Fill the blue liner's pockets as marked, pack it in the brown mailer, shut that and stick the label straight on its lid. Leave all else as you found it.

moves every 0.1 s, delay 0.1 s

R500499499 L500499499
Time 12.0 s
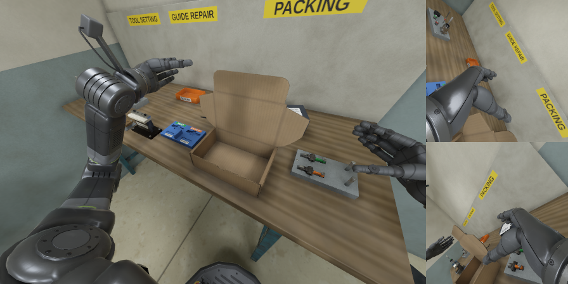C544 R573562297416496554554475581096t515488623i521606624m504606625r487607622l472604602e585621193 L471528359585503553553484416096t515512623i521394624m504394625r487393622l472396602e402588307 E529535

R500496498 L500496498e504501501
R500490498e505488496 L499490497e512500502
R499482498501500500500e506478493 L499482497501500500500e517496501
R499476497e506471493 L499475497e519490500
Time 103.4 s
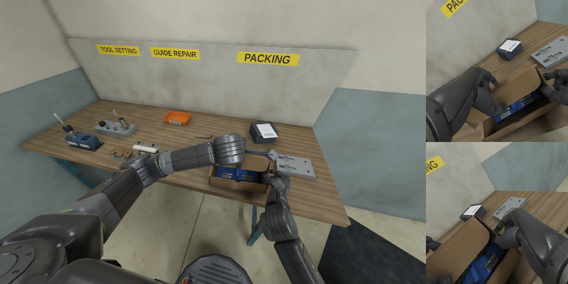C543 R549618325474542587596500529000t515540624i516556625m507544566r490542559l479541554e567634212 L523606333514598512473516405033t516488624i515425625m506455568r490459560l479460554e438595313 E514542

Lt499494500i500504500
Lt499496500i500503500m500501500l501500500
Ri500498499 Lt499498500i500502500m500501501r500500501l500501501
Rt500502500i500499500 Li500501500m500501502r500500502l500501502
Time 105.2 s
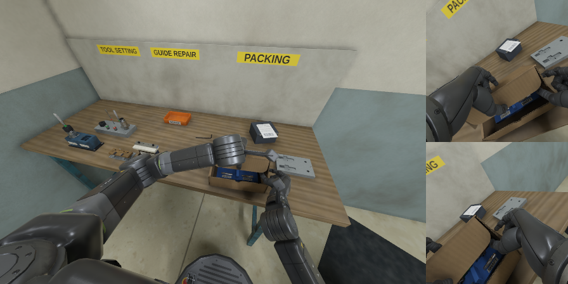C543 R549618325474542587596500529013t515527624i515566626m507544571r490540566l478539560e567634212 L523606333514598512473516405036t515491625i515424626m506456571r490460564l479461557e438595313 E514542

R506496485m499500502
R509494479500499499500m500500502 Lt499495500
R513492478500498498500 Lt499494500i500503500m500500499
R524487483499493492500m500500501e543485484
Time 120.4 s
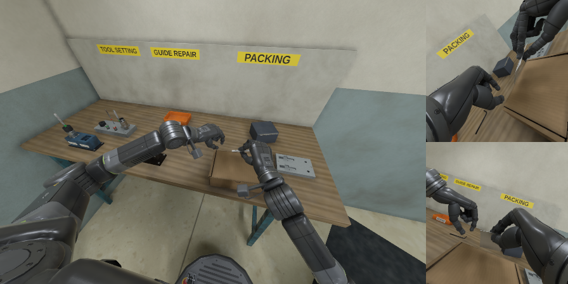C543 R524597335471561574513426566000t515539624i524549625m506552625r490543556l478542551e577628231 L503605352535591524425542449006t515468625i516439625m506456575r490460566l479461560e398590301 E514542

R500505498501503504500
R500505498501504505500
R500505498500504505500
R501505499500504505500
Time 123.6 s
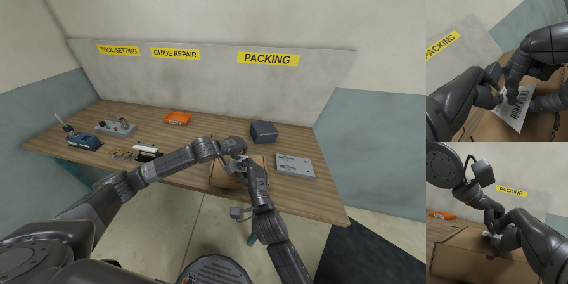C543 R523614328471556578526427563017t513529624i524559625m506562625r490541559l478541553e563634209 L528617347535590524425543449003t515466624i515439625m506456575r490460566l479461560e419603303 E514542

Rr500500504 Lt499510502
Rt503498500r500500502l500500502 Lt499510502
R499499494r500500502 Lt499511503
R498498489t503499500
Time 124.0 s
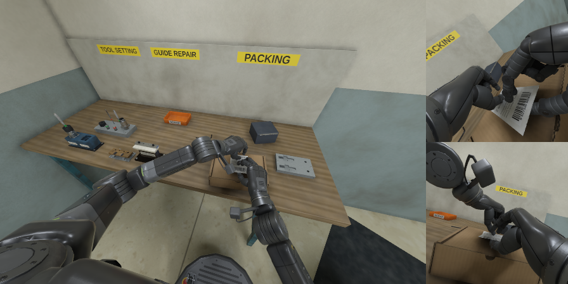C543 R523614328472556578526426563021t514526624i524562626m506562625r490541564l478539558e562634209 L528617347535590524425543449004t516466624i515439625m506456575r490460566l479461560e419603303 E514542

R498498485t503500500r500500501l501500501 Lt498511502
R498498484 Lt496509501
R498499485t500503501l500500501 Lt495509501
R499498485t499505501 Lt494509501
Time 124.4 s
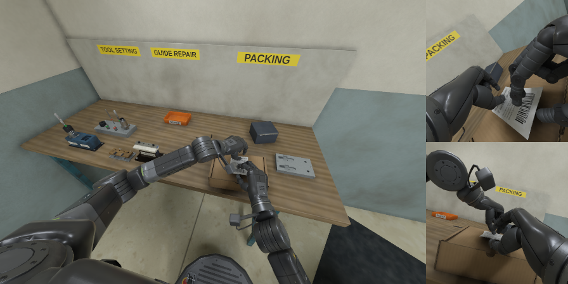C543 R522614322471556578526426562021t517526624i524562626m506562625r490541566l479539559e561634203 L528617347535590524425543449006t518468625i515439625m506456575r490460566l479461560e419603304 E514542

R504497483499500500500t499504500
R512495482497500500500 L499506501t494509501
R527492490496499499500 L498506496t494509501
R540490499494499497500e556486510 L497505491t494509501
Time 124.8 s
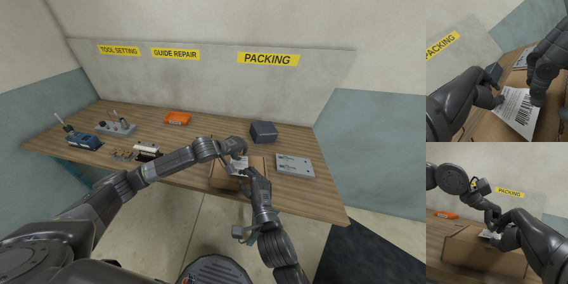C543 R525612314471558576526428564017t516531624i524562626m506562625r490541566l478539559e568632198 L528617347535590524425543449005t516467624i515439625m506456575r490460566l479461560e419604303 E514542

R547490503493499497500e563480515 L497505487
R548489503493500497500e562474512 L497504484t498511502
R547489502494500497500 L496504482t501511503
R546488502494499497500 L496504481
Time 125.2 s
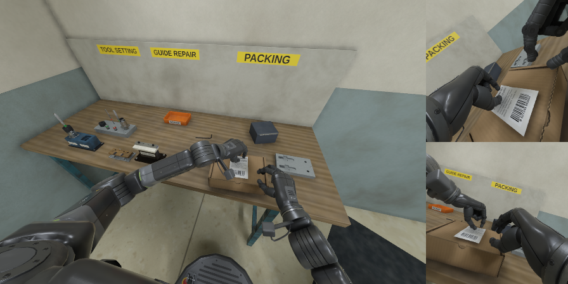C543 R546608314473567570522434572017t516531624i524562626m506562625r490541566l478539559e593621201 L526617340535590525425543449004t509466624i515439625m506456575r490460566l479461560e417606300 E514542

R546489502493499497500 L496505481t504512503
R545489503493500497500 L497505481t505512502
R544490503494500497500 L496505481t506512502
R540491502495499497500 L496505482t507512502
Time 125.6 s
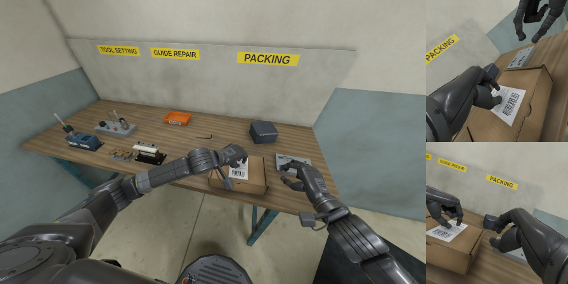C543 R563604314475573563519440577017t516531624i524562626m506562625r490541566l478539559e613603200 L525617334535590525425543450004t511467624i515439625m506456575r490460566l479461560e415608298 E514542

R530493501496499498500 L496505483
R521495501497500498500 L496505484t506512502e496504495
R510497501 L497505489e497502497
R503498501
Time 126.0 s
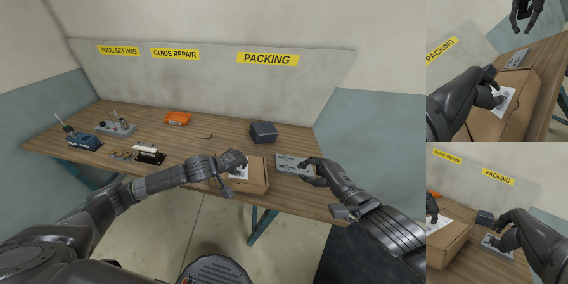C543 R575602314477577559517443581017t516531624i524562626m506562625r490541566l478539559e620591198 L524617327535590525425543449005t515467624i516439625m506456575r490460566l479461560e414609296 E514542

hold
hold
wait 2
R498500501
Lt502512502
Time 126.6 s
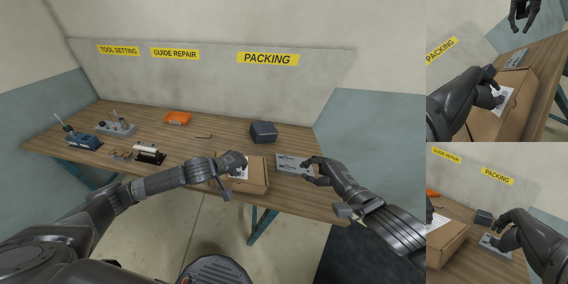C543 R575602314477577559517443581017t516531624i524562626m506562625r490541566l478539559e620591198 L524617327535590525425543449005t516468624i515439625m506456575r490460566l479461560e414609296 E514542

hold
R499500501
hold
hold
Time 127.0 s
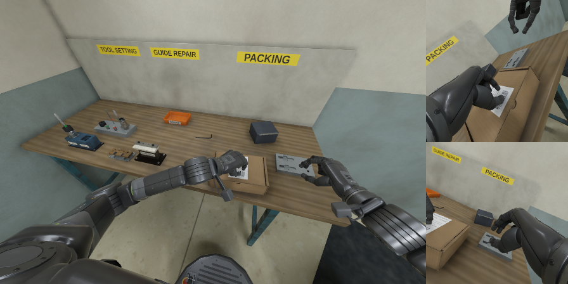C543 R575602315477577559517443581017t516531624i524562626m506562625r490541566l478539559e620591199 L524617327535590525425543449005t516468624i515439625m506456575r490460566l479461560e414609296 E514542

Rt499494500i500506500m500506501 L499494499t501518501i499494500
Rt499489500i500512500m500512501 L497484499499499500500t501525500i499488500
Rt500484500i500516500m500516500 L489475502499498500500t501529498i500484500
Rt500484500i500517500m500516500 L479472504499496500500t499513499i500482500
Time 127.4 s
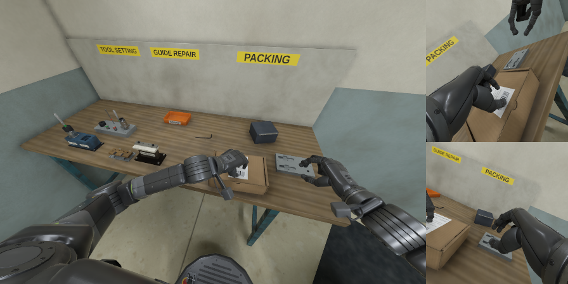C543 R575602315477577559517443581032t515523624i524570626m506571626r490541566l478539559e620591199 L523614326535591524425542448028t517487625i515431626m506456575r490460566l479461560e413607298 E514542

L467476507500494500500t498501500i500487500
Rt500494500 L458483508500493501500t498495500
L453487509499492501500t499495500
L452487509499492501500
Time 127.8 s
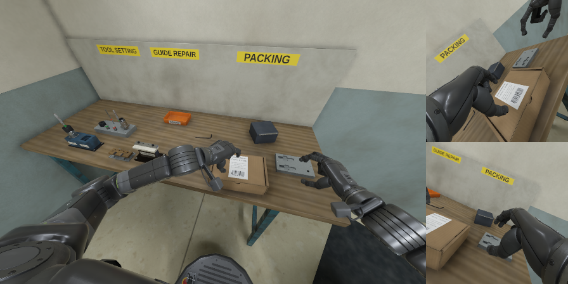C543 R575602315477577559517443581059t515510624i524584626m506584626r490541566l478539559e620591199 L509605330532591526430541442041t515492624i515416626m506456575r490460566l479461560e401600296 E514542

L453487509499492501500e460475486
L454487509499491501500e461471484
L454488510499491501500e463470481
L454488509499492501500
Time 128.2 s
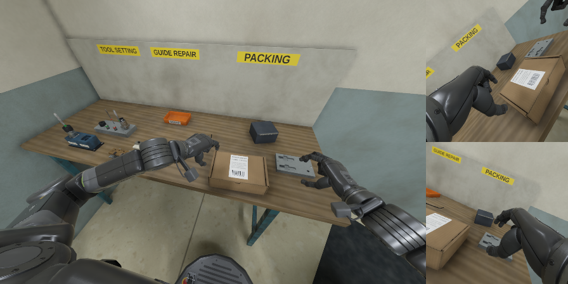C543 R575602315477577559517443581060t515510624i524584626m506584626r490541566l478539559e620592199 L489600334527592529437540433040t515491624i515416626m506456575r490460566l479461560e385589290 E514542

L456489509499492501500
L460489508499493501500
L469491507499494501500
L478494505499496501500
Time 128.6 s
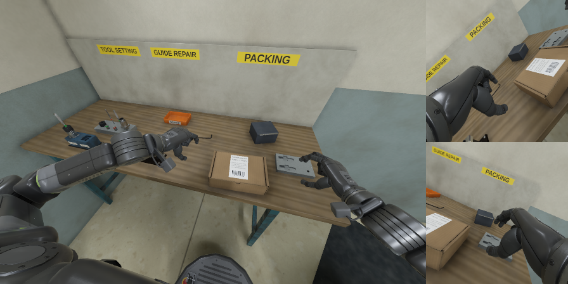C543 R575602315477577559517443581060t515510624i524584626m506584626r490541566l478539559e621592199 L472595338523593530444538426040t515491624i515416626m506456575r490460566l479461560e373576281 E514542

L489497503
hold
hold
hold
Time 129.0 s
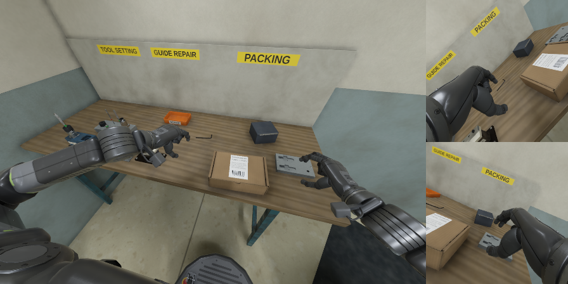C543 R575602315477577559517443581060t515510624i524584626m506584626r490541566l478539559e620592199 L467594339522593530446537424040t515491624i515416626m506456575r490460566l479461560e371573279 E514542

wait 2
R501499501 L500500501
L501500502
hold
R501500500
hold
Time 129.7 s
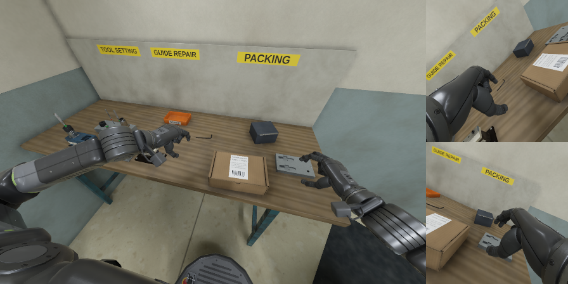C543 R575602315477577559517443581060t515510624i524584626m506584626r490541566l478539559e621591199 L468594339522593530446537425040t515491624i515416626m506456575r490460566l479461560e371573279 E514542

L501500500t500498500i500502500
L510503502501502500500t500492500i500508500
L521506503501504499500t500489500i500511500
R500500501 L533509505500506499500t500489500i500512500
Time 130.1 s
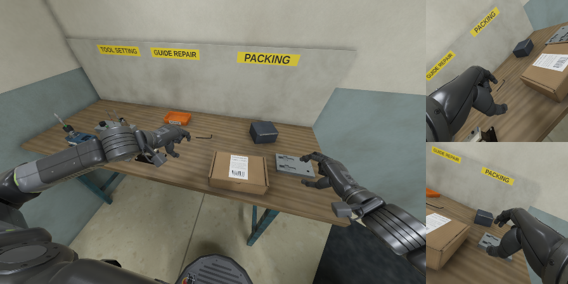C543 R575602315477577559517443581060t515510624i524584626m506584626r490541566l478539559e621591199 L471595340522593530445538426033t515486624i515421626m506456575r490460566l479461560e374578282 E514542

L540510507501508499500t500490500i500513500
L545512507501509499500t500491500i500513500
L544512507501509499500t500490500i500506500
L544512506501509499500t500499499i500503499
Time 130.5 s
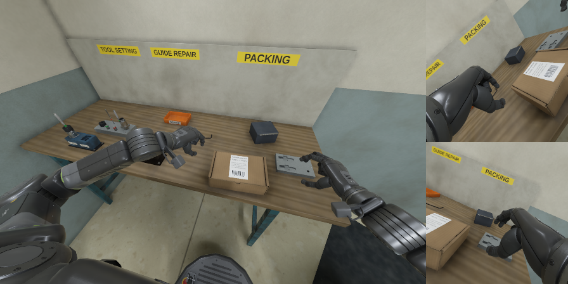C543 R575602315477577559517443581060t515510624i524584626m506584626r490541566l478539559e621591199 L487600342527592528437539433013t515474625i515436626m506457575r490460566l479461560e389591292 E514542

L543511506501509499500t500495499i501508498m500500498r500500499l500500499
L544512506501509499500t500497500i500502500m500500499r499500500l500501500
L543511507501508499500t500497500i500502500r500500499l500500499
L542512506501508499500t501494499i501505499m500500498r500500498l500500498
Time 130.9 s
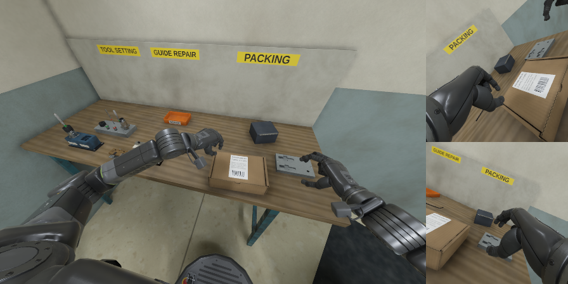C543 R575602315477577559517443581060t515510624i524584626m506584626r490541566l478539559e620591199 L506605344531592525429540442006t515469624i516441625m506456573r490460566l479461559e404598300 E514542

L540512505501508499500t500501500i500499500m500500501r500500501l501500500
L533514503501506499500t499500501r500500501
L525515501501503499500e519508503
L517515499e513508500
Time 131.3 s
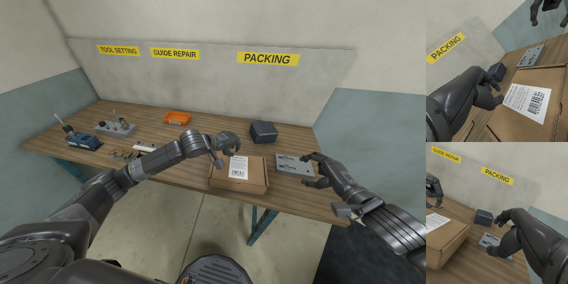C543 R575602315477577559517443581060t515510624i524584626m506584626r490541566l478539559e620591198 L522611345534591523424542450005t515468624i516440625m506456574r490460566l479461559e415602303 E514542

L512514498
L508513498
L505511500
L502507504
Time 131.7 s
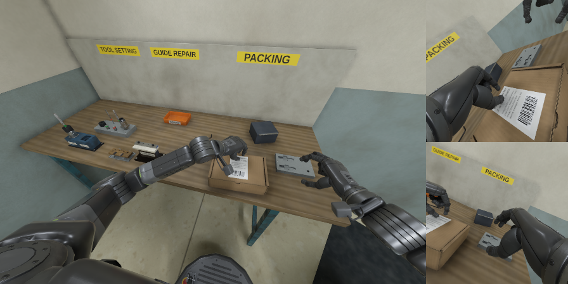C543 R575602315477577559517443581060t515510624i524584626m506584626r490541566l478539559e620591199 L527617344535591523424542450004t515467625i516440625m506456574r490460566l479461559e419605302 E514542

L500507506t500501500
L500506509
L500506510t499504500
L501505511
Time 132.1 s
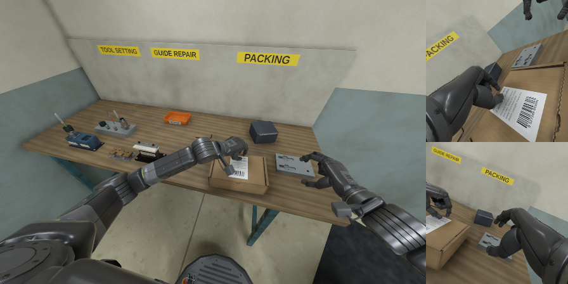C543 R575602315477577559517443581060t515510624i524584626m506584626r490541566l478539559e620591199 L528618347535591524424542450001t517464624i516440625m506456574r490460566l479461559e420605303 E514542

L500504511t498507501
Lt497508502
L499504504t496508502
Lt496509502
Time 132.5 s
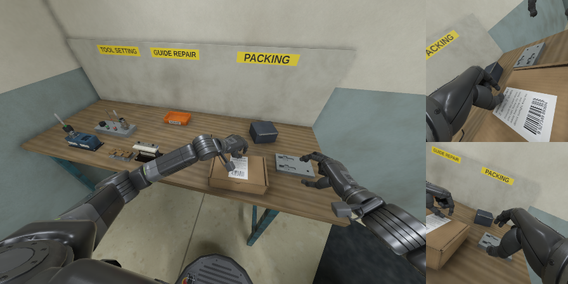C543 R575602315477577559517443581060t515510624i524584626m506584626r490541566l478539559e620591199 L529617349536590523424543450002t517465623i516440625m506456574r490460566l479461559e420604304 E514542

Lt495509502
hold
Lt495509502
L497504502t494514502i499495500
L497495502t494521501i499490500
L495485502t494530500i499485500
